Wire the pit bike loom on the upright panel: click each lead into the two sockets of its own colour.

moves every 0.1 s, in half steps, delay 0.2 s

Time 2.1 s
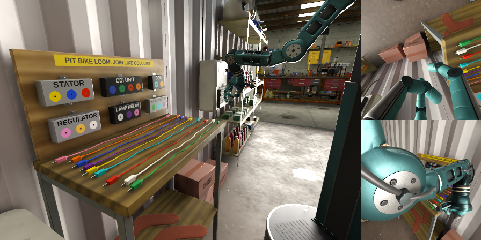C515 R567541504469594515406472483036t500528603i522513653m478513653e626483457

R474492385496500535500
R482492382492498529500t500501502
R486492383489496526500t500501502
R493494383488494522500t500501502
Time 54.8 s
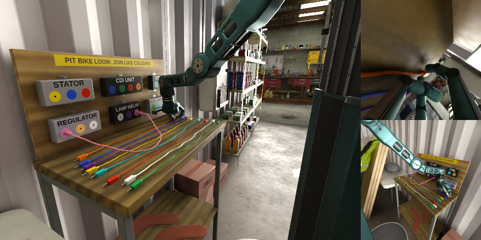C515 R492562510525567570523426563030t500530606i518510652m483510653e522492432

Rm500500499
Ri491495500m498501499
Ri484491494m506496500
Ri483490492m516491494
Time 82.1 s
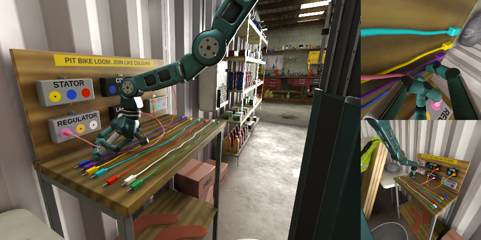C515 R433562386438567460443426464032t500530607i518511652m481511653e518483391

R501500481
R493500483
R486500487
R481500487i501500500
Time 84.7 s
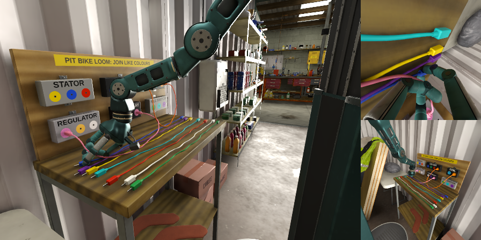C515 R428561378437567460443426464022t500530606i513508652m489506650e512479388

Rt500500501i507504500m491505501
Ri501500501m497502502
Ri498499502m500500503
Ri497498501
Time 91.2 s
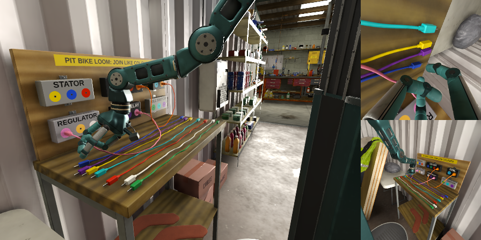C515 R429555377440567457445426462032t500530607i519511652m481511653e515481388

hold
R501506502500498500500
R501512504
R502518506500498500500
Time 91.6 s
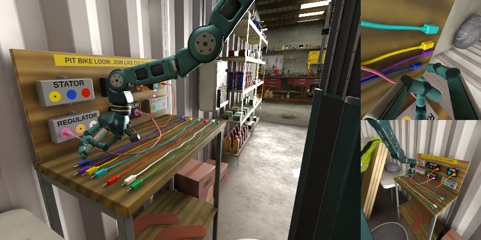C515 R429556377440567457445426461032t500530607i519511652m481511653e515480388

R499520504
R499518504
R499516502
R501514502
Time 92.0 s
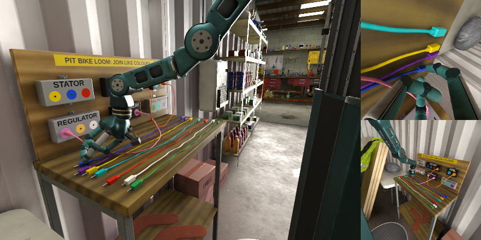C515 R428560378440567456446426461032t500530607i519511652m481511653e512479389

R500508500
hold
R500502500
hold
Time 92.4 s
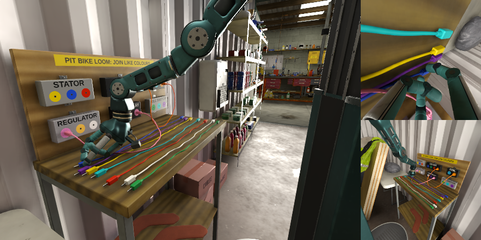C515 R429562378440567456446426461032t500530607i519511652m481511653e511477389

hold
Ri491495500m508495500
Ri485491494m516491493
Ri484491493m517490492
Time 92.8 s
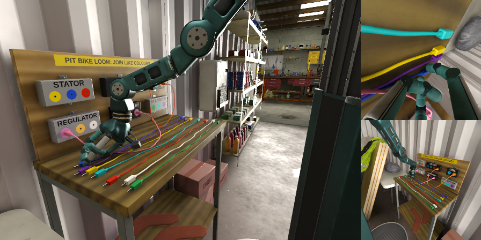C515 R428562378440567456446426461030t500530607i517510653m482510653e510477390

Ri481489488m519489488
Ri482489488m518489488
hold
hold
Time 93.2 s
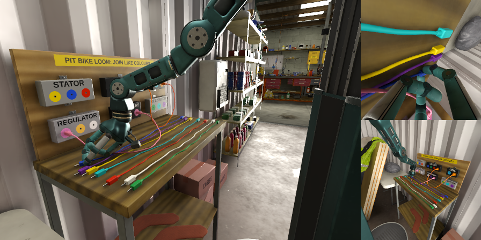C515 R428561378440567456446426461021t500530607i512507651m489507651e510477390

hold
Rt500499498
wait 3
R506486498
R512468492500502500500
R527456479501510502500
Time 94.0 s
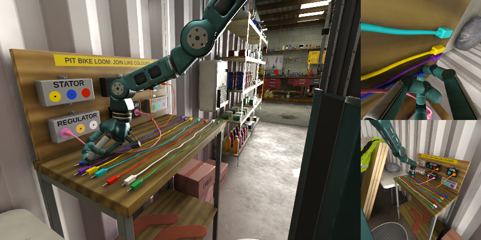C515 R428561378440567456446426461020t500529605i511507651m489507651e512478389

R547456467500516500500
R558450464500528500500
R556438471500540500500
R545430484500546500500
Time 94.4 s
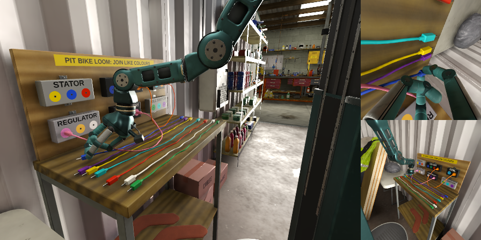C515 R435553374437567462442426465020t500529605i511507651m489507651e529488385

R529428500500548500500
R514430511498550501500
R501432518498550501500
R490436524500550500500
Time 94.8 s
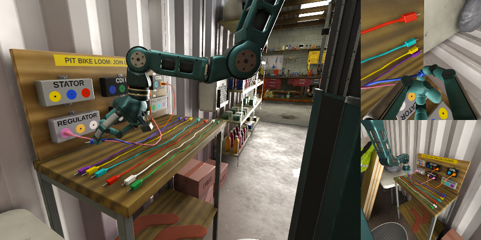C515 R443538372428568485434426485020t500529605i511507651m489507651e539492381

R481436528500550500500
R473440535500550500500
R462442542500548500500
R450448548499546498500
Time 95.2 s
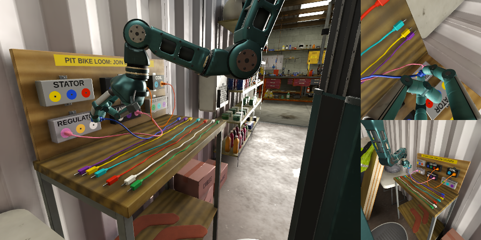C515 R441525378427567511433426510020t500529605i511507651m489507651e534490380

R438454552499540498500
R435466548500530500500
R441480540500518500500
R453492531
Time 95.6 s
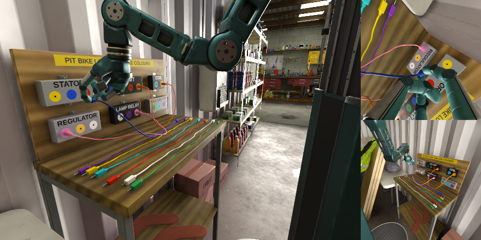C515 R431515389435568533439427530020t500529605i511507651m489507651e518483380

R466498520
R481502512
hold
R498500501
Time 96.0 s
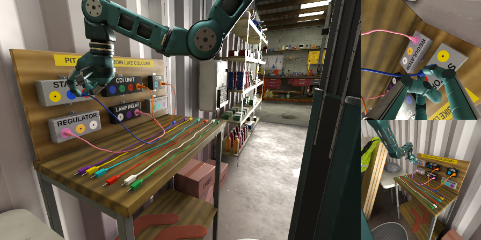C515 R422513395436568536441427534020t500529605i511507651m489507651e512478382

hold
hold
hold
R499500498501502502500
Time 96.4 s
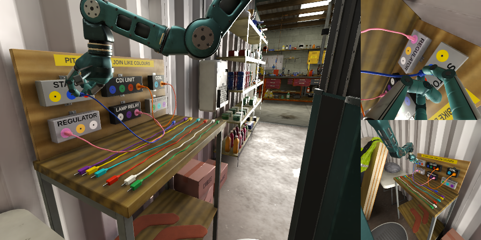C515 R421513396436568536441427533020t500529605i511507651m489507651e511478382

R494502500501508504500
R486504502502514506500
R485502505
R489502505
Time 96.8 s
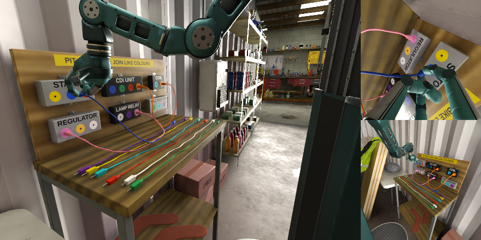C515 R420514396437566540444425536020t500529605i511507651m489507651e511478381

R492500507
R490500507
R486498508
R484500509
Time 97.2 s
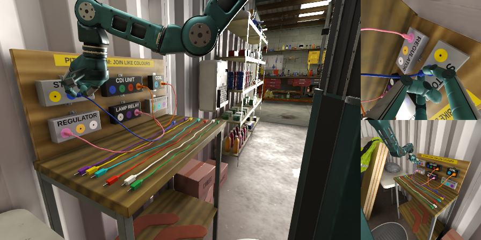C515 R418514397437566541445425536020t500529605i511507651m489507651e509476382

R478500511
R475504514
R473504514
R472504517
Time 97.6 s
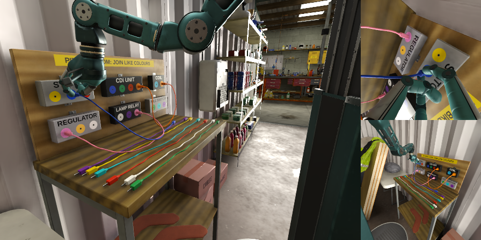C515 R416514398437566541445425536019t500529605i511507651m489506650e506474382

R472504517
Rt500501501
R484504509t500501502
R495500504
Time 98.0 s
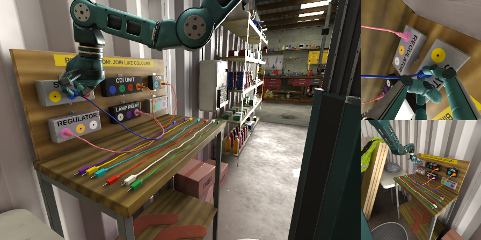C515 R414514399437566541445425536019t500529605i511506650m489506650e505473383

R495500504
hold
hold
Rt500499498i499500498m501500498
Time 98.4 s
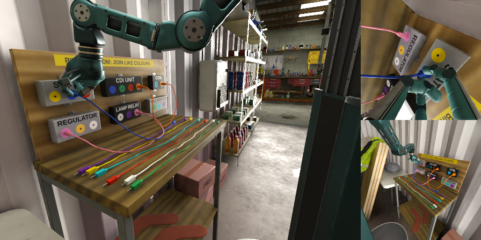C515 R415514399437566541445425536020t500530607i511506650m489506650e506474382

Ri509505499m491505499
hold
Ri509505498m491505498
R500502500t500500501i508504501m492504501
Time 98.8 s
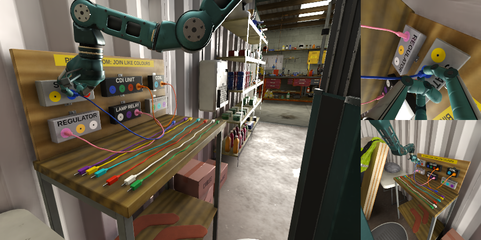C515 R414514400437566541445425536028t500529605i517510649m483510649e506473383

Rt500501502i503502503m497502503
Ri500500504m500500504
Ri496498503
Ri494497502
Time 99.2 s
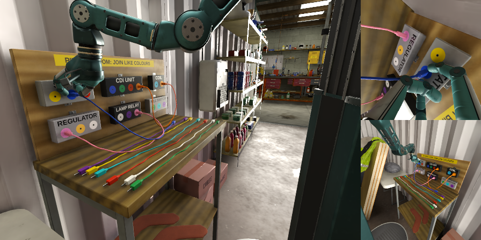C515 R414514399437566541445425536037t500530606i522513651m477513651e506473383

Ri497498502
Ri499500500
Ri503502499
R502498499i506504498
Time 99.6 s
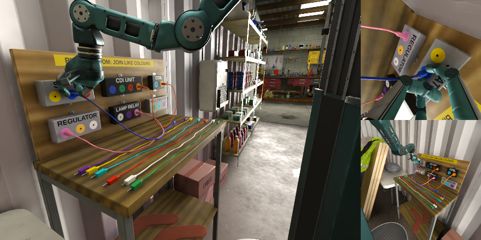C515 R414514399437566541445425536033t500530607i517510653m479512652e506474383

R514488492i503502499
R533478484
R563478479502502499500i499499501
R587488483502504501500
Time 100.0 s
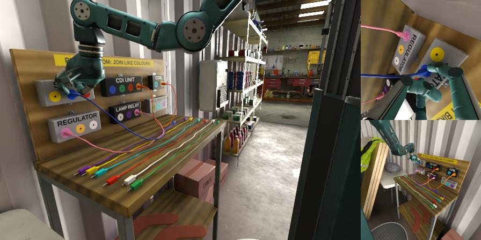C515 R417512398437566541445425536036t500530607i522513652m479512652e508475382

R607508508501508504500
R613526537500512506500
R610538561501514504500
R603542574502516499500
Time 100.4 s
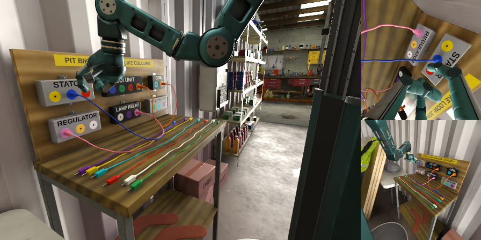C515 R437512399437564544449423539035t500530607i521512653m479512652e525487382

R595544581501518498500
R591544584501520498500
R589542584502520499500
R590542586500520500500
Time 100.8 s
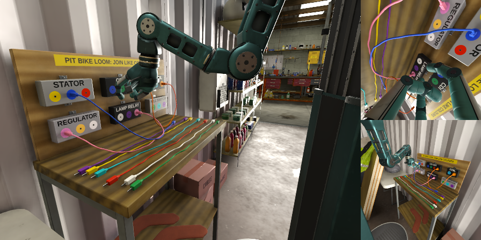C515 R458521415444564552453423544035t500530607i521512653m479512652e544493385

R589544589500520500500
R585544590502520499500
R583546590502520499500
R581548591502518501500
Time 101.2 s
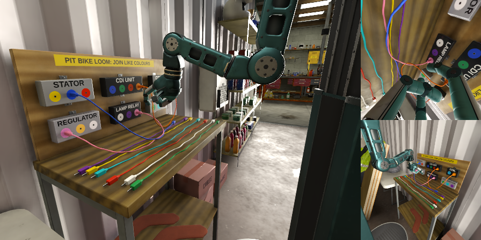C515 R477530433451564559460423550035t500530607i521512653m479512652e558495385

R573554593502518501500
R566560595502516499500
R554566599502514499500
R544568600502514499500
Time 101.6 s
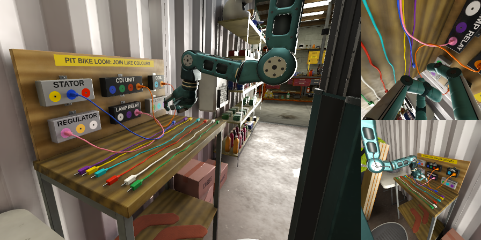C515 R494541452459563565467423554035t500530607i521512653m479512652e563496383

R523566598500512500500
R500556592500510500500
R472536573
R455518551
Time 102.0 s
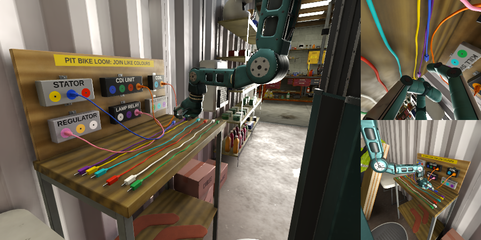C515 R500555472464563569472422556035t500530607i521512653m479512652e557495391

R453506531
R466502518
R481500508
hold
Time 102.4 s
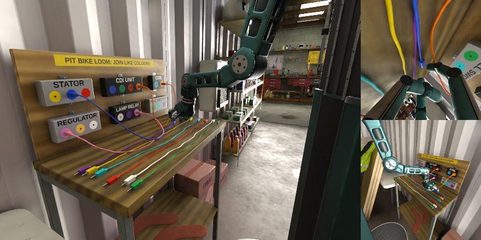C515 R492557480465563569472422556035t500530607i521512653m479512652e549493400

hold
hold
R498504494
R496508487
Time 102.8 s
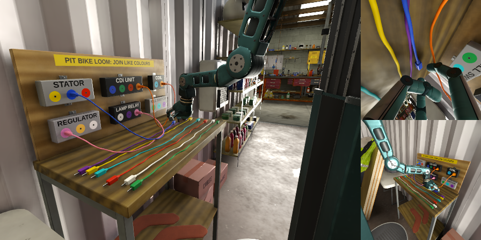C515 R491557480465563569472422556035t500530607i520512653m479512652e548492401

R495512483
R495514483500498500500
R498514486
R500512492
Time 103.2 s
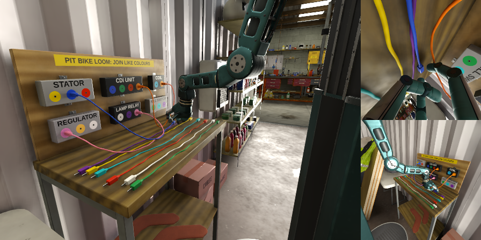C515 R490560477464563569472422556035t500530607i521512653m479512652e548493400

R499510496
R500508500
hold
R500500500
